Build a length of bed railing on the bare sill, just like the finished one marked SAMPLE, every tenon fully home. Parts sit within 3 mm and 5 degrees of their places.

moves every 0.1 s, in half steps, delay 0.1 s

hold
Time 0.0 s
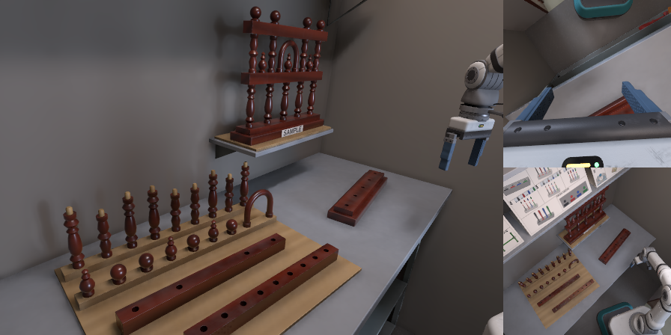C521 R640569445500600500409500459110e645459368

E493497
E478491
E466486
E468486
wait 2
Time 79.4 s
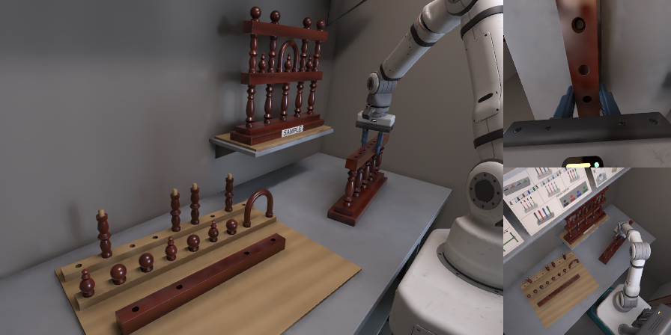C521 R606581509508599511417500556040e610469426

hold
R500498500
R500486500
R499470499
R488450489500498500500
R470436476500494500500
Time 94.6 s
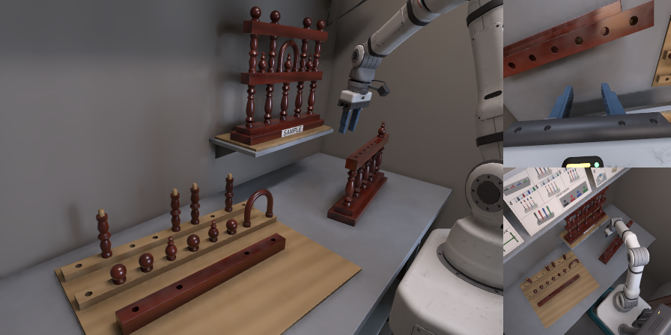C521 R578564499494599508426500433044e605463415

R394532415496500498500
R394532415
R394532415
R393532414497500500500
R393532414
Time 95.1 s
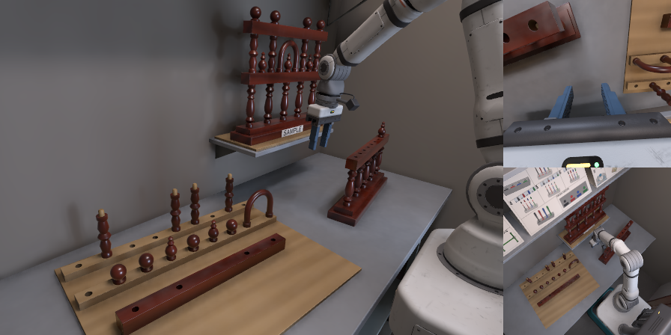C521 R551572477495600506426500433044e595462408

R393532416497500500500
R394534415497500500500
R393532414496498498500
R391532415
R391532415497500500500
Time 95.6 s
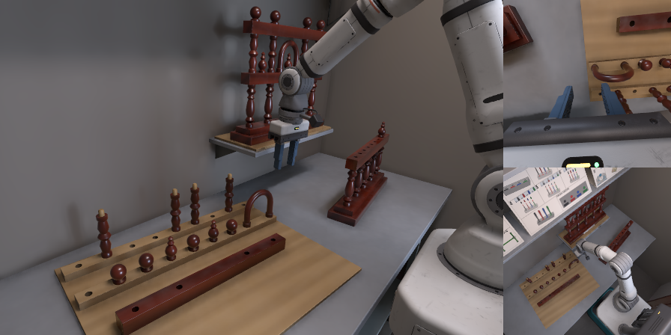C521 R523580455497600504426501432044e582464404

R391532415497500500500
R391532415497500500500
R391532415497500500500
R391532415497500500500
R391532415497500500500
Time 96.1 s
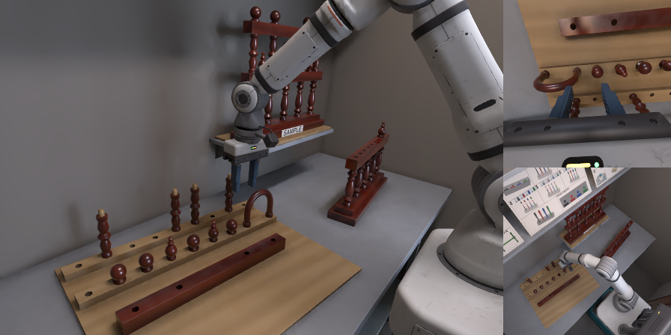C521 R496589433498600503426501433044e565471400

R391534415497500500500
R391534415497500500500
R395532419
R403530425497500500500
R420530438
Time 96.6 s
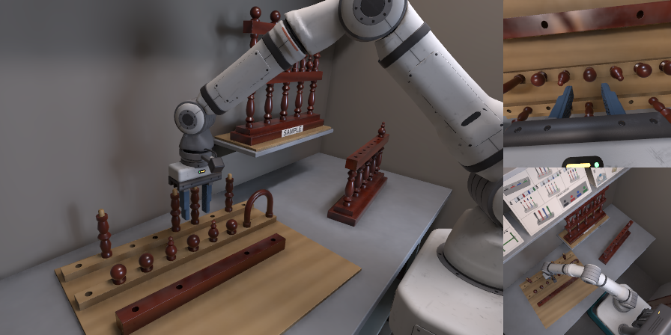C521 R468597411500600501426501433044e545484392

R444526456
R467520476
R486510491
hold
hold
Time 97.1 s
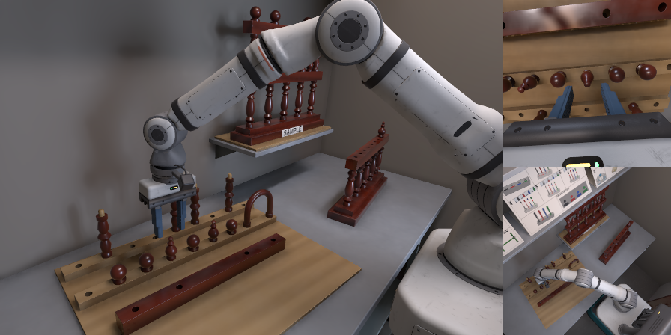C521 R458602403500600500426500433044e536494388

hold
hold
R501516499499500499500
R502536496
R501558499
R500564500
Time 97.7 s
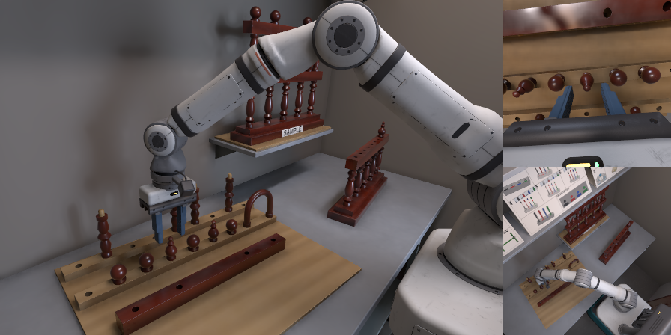C521 R458607403500600500426500433044e535496388

R501556501
R500540500
R501520499
hold
hold
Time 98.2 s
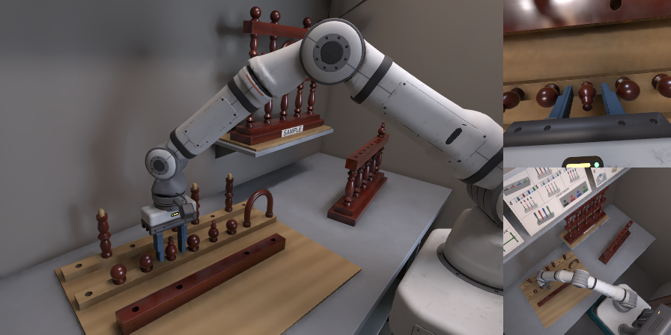C521 R458618403500600500426500433044e531502389

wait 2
R500500500500500500460
R500500500500500500460
R500500500500500500460
R500500500500500500460
R500498500500500500466
hold
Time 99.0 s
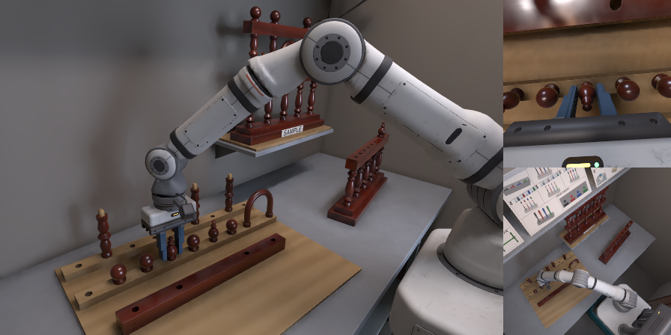C521 R458618403500600500426500433027e531502389

R500496500
R500482500
R500468500
R500472500
hold
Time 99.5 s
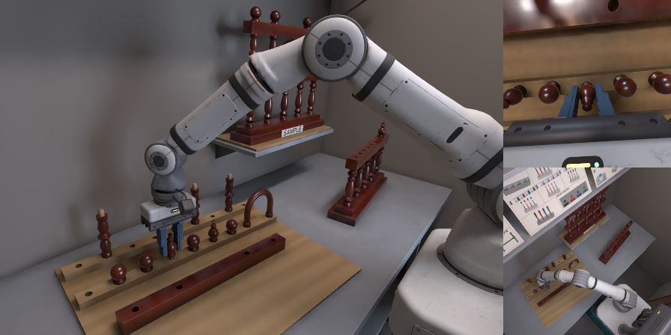C521 R458614403500600500426500433025e532500389

R500498500
hold
hold
hold
R504480502
R510456505
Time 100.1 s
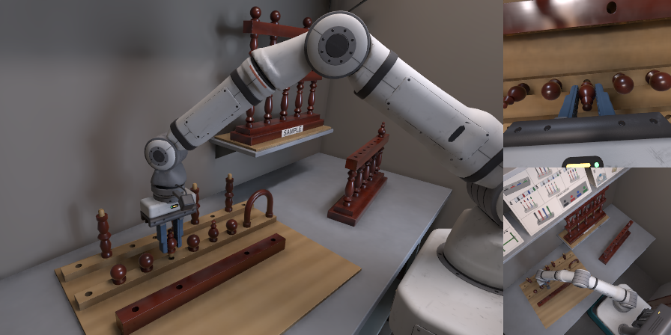C521 R458613403500600500426500433025e532500389

R530432521
R555426540
R583432560
R602448572
R612460580
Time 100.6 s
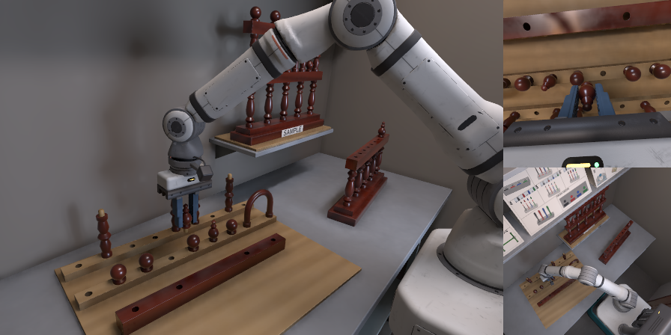C521 R469598410500600500426499433025e543486391

R613468581
R613470581
R615470583
R615470583501500499500
R615470583
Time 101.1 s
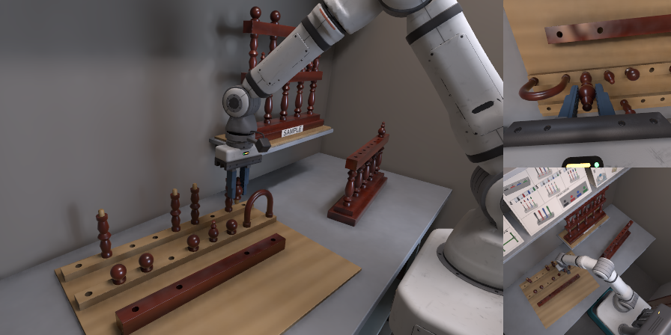C521 R497589431500600499426499433025e563472399

R613470581
R615470583
R615470583
R615470583
R615470583
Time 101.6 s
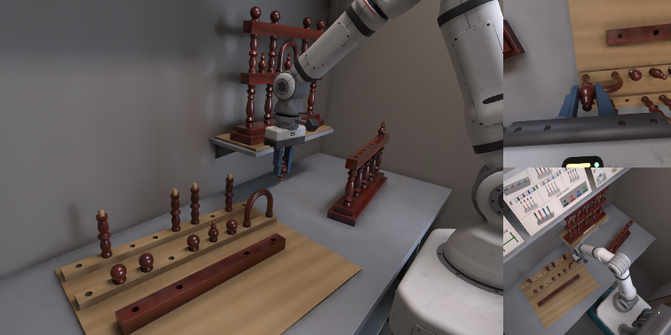C521 R527581451499600499426499433025e581464403

R615470583
R615470583
R615470583
R615470583
R613470584
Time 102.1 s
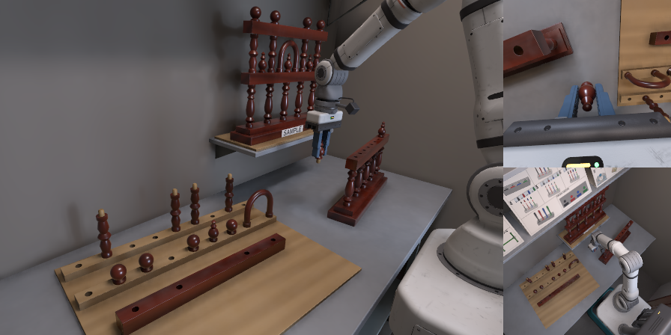C521 R556574472499600499426499433025e595461407

R613470584
R613470584
R616470584
R615470583
R606474576
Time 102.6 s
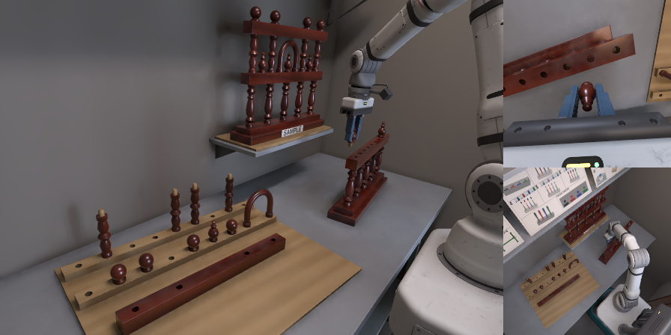C521 R585566493499600499426499433025e605462414

R594480569
R570492550
R545500535
R522502518
hold
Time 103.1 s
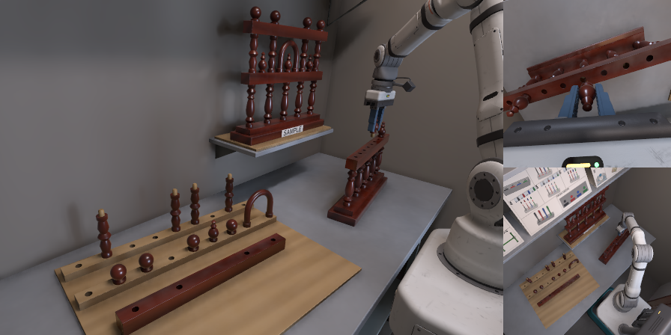C521 R606562508500600499426499433025e612466422

hold
hold
R497508500
R497516500
R497520500
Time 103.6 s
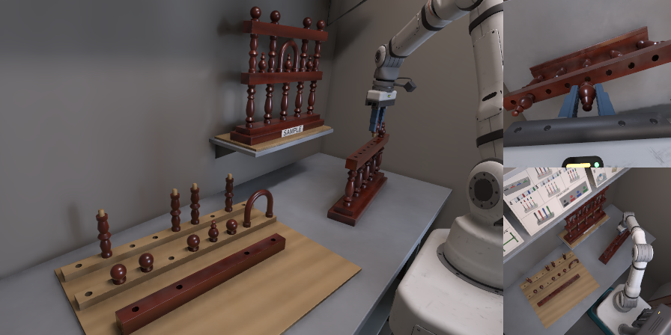C521 R607563508500600500426500433025e612467423

R497520500
R500522500
R500524500
R500524500
R500522500
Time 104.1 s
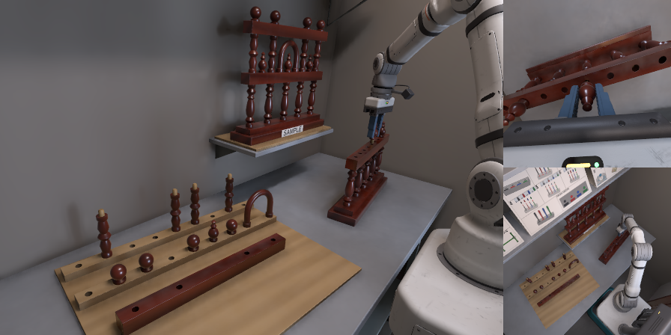C521 R606568508500600500426500433025e612468425

R500520500
R500518500
R500512500
hold
hold
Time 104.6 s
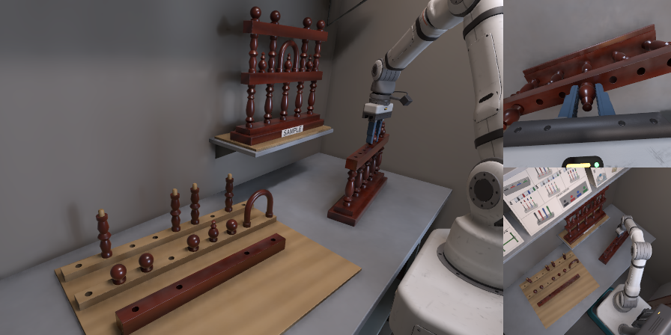C521 R606573508500600500426500433025e612469427

R500500500
hold
hold
hold
R500500500500500500519
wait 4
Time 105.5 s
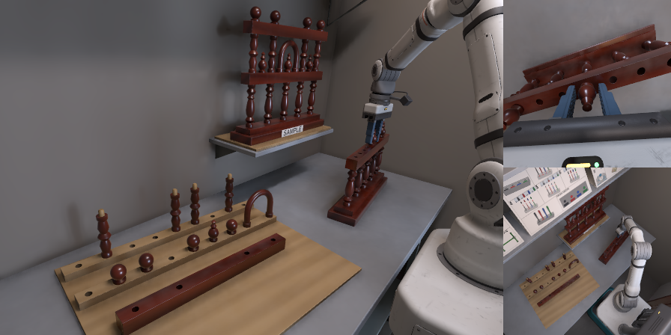C521 R606573509500600500426500433040e612469427

hold
R500494500
R500478500
R497456497
R490430492
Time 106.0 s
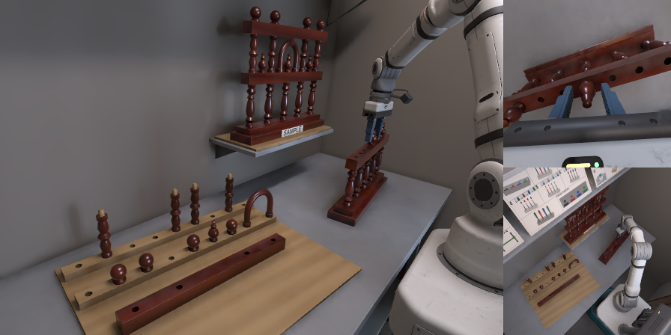C521 R606570509500600500426500433044e612469426

R470420479
R436434456
R407466436
R393504426
R391530426
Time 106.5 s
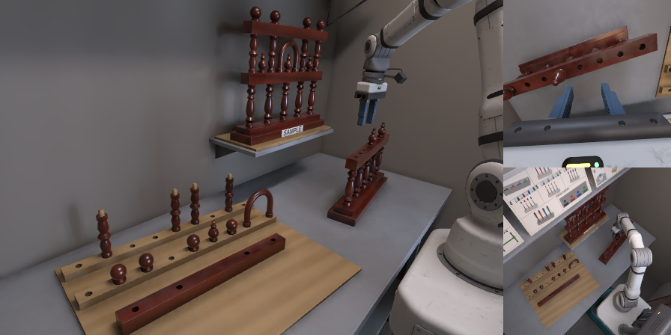C521 R591556498500600500426500433044e608463415

R391542426
R391544426
R392546425
R391546426
R389544425
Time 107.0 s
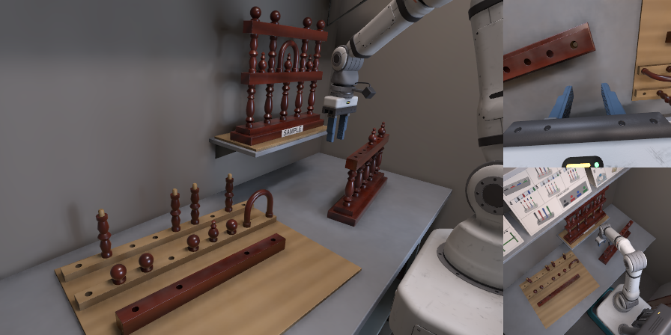C521 R564566479501600500426501433044e600461407

R389544425
R391546426
R391546426
R389546425
R389546425
